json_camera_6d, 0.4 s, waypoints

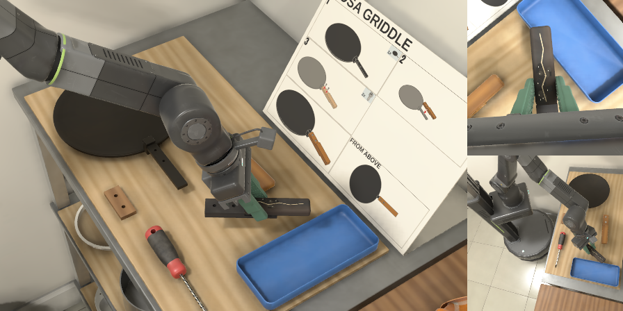R 42 81 1175, 47 61 64, -3 74 -68, 29. Camera 996, 0 -68 -73
{"arm": {"position": [0.042, 0.081, 1.175], "rotation": [0.881, -0.303, -0.365, -0.027, 0.736, -0.676], "gripper": 0.029}}

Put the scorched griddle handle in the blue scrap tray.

{"arm": {"position": [0.097, 0.116, 1.154], "rotation": [0.823, -0.550, -0.141, 0.352, 0.689, -0.634], "gripper": 0.000}}
